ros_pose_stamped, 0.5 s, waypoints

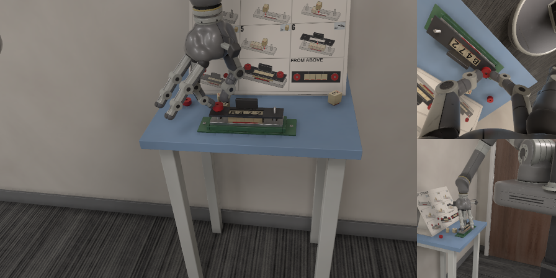R 541 -162 82, 0 0 -100, -78 62 0, 14, tips 0 -21 176, 30 126 156, 0 17 179, -30 126 156. Base. Camera -114 -489 477, 72 40 -57, 42 -90 -11
pose: {position: {x: 0.5407, y: -0.1623, z: 0.0817}, orientation: {x: 0.435, y: -0.900, z: -0.001, w: 0.002}}
gripper: {position: 0.0142}
thumb: {thumb_x: 0.0000, thumb_y: -0.0205, thumb_z: 0.1757}
index: {index_x: 0.0303, index_y: 0.1259, index_z: 0.1556}
middle: {middle_x: 0.0000, middle_y: 0.0170, middle_z: 0.1785}
ring: {ring_x: -0.0303, ring_y: 0.1261, ring_z: 0.1555}
base: {forward: 0.0000, left: 0.0000, turn_left: 0.000}

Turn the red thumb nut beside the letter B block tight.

pose: {position: {x: 0.5418, y: -0.1615, z: 0.0712}, orientation: {x: 0.381, y: -0.925, z: 0.000, w: 0.002}}
gripper: {position: 0.0148}
thumb: {thumb_x: 0.0000, thumb_y: -0.0200, thumb_z: 0.1757}
middle: {middle_x: 0.0000, middle_y: 0.0179, middle_z: 0.1790}
ring: {ring_x: -0.0303, ring_y: 0.1267, ring_z: 0.1549}
base: {forward: 0.0011, left: 0.0000, turn_left: 0.000}
